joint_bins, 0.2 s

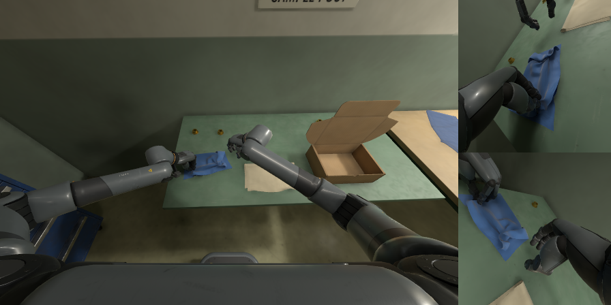R joints 30 30 -47 98 31 -58 20, 587 -32 92, 1 1 -100, 80 60 2, 34, tips 17 21 124, 26 72 125, 6 72 125, -15 72 121. L joints 32 64 -67 106 41 -30 26, 534 190 31, 0 0 -100, -79 62 0, 0, tips 15 -40 124, 24 -53 126, 6 -51 125, -13 -48 121. Torso joints 737. Base. Head 0 52. Camera 125 0 685, 61 0 -79, 0 -100 0

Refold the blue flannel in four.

128 128 128 128 128 128 128 90 128 128 128 128 128 128 128 128 128 128 128 128 127 129 128 129 128 129 128 0 128 128 128 128 128 128 128 128 128 128 128 128 128 128 128 128 128 128
